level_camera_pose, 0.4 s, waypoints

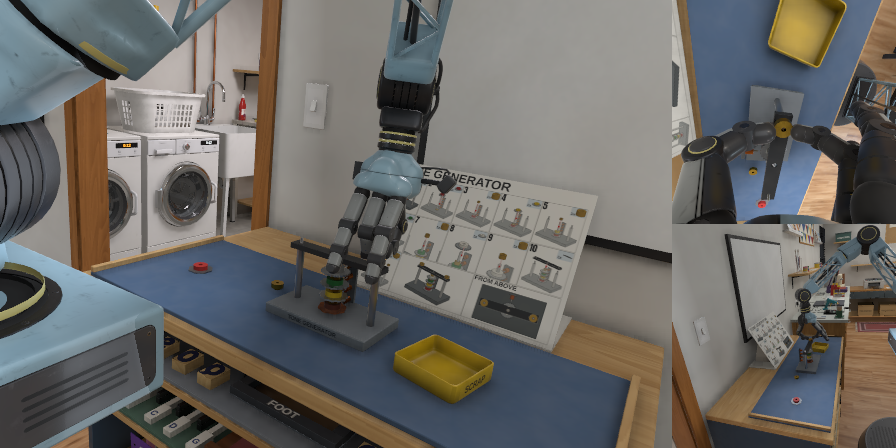R 94 261 778, -5 99 -11, -46 -12 -88, 17, tips 0 -22 158, 30 95 176, 0 18 161, -30 102 174. Camera 411, 2 26 97, 100 -9 0
R524565444495599489454488412017t500500500i500500500m500500500r500500500

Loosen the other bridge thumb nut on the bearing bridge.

R524566444495599488453487413026t500496500i500508496m500506500r500504497
